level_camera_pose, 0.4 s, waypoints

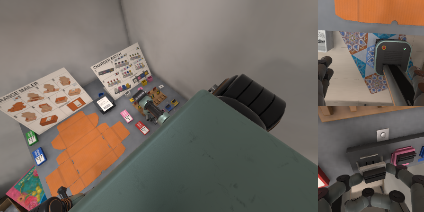R -25 766 350, 36 93 -11, 75 -21 63, 9, tips 0 -22 137, 12 31 148, -12 -21 97. L -332 676 -110, 0 100 0, 72 0 69, 126, tips 0 75 145, 12 -74 147, -12 -74 147. Base. Camera 816, 0 86 50, 100 0 0
R494691338536593489575479563009t500500500i500500500m500500500 L417669223500600500572500569126t500500500i500500500m500500500 B500500500

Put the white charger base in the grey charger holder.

R494693338537592489574478563000t500505498i500491498
